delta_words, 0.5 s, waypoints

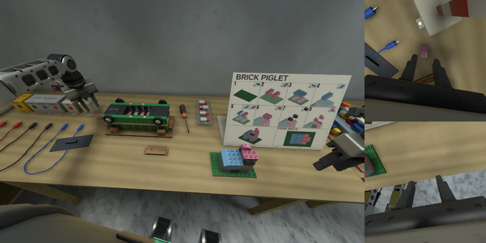R 417 336 146, 0 100 0, 100 0 -3, 46. L -445 384 468, -4 100 4, 68 0 73, 34. Base. Head 12 46. Camera 467, 0 72 69, 100 0 0

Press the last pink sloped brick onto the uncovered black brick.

R right 0 L down 18 away 1 ccw 3 B500500500
